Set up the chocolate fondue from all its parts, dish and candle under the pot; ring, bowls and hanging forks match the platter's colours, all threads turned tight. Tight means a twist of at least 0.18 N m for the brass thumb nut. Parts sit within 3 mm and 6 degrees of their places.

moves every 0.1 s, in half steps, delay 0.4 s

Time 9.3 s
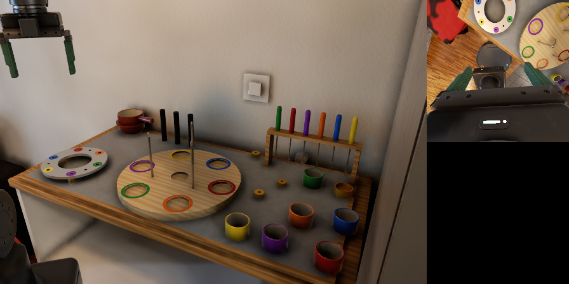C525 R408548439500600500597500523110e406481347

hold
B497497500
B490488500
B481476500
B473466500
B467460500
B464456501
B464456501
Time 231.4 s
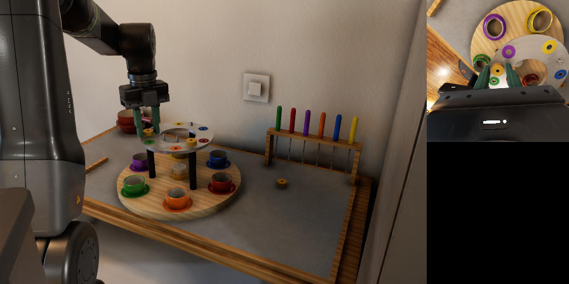C525 R462589450500600500580500560033e445486370

R499500498500390500500
R499498498500390500500
R499498498500392500500
R499500498500398500500
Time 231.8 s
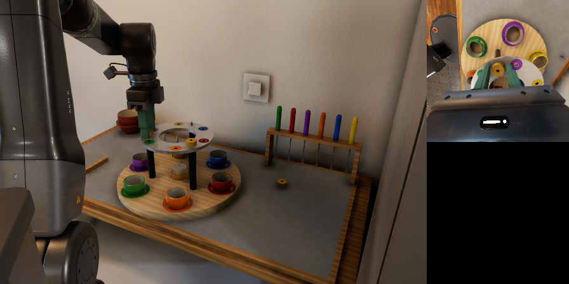C525 R462589450500600500497500600033e445486370

R502500499500436500500
hold
R499498498
hold
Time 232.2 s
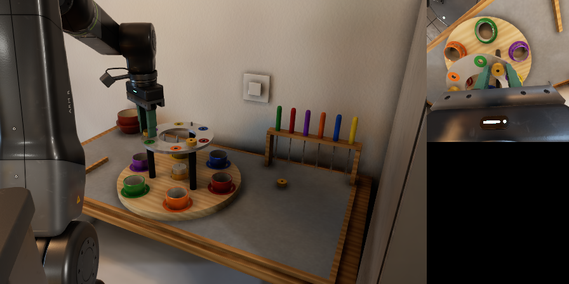C525 R462589450500600500431500572033e445486370

hold
hold
R499500498500500500483
hold
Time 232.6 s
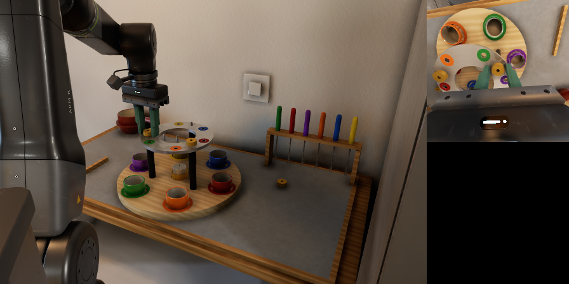C525 R462589450500600500414500550033e446486370

hold
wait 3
R499498498502524499500
R499498498502570499500
R499498498500600500500
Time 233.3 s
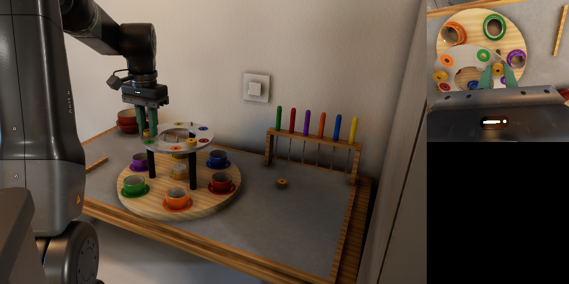C525 R462590450500600500414500550024e446486370

R499498498500608500500
R499498498500610500500
R499498498500610500500
R499498498500610500500
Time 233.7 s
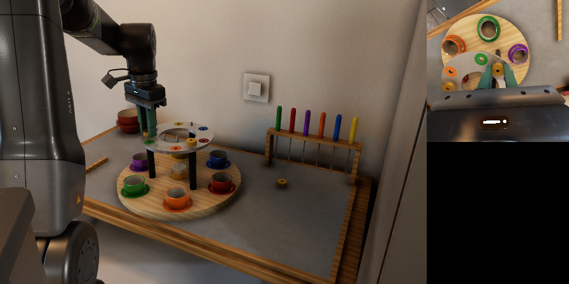C525 R462590450500600500436500577024e445486370

R499498498500610500500
R499498498500610500500
R499498498500610500500
R500498500500610500500
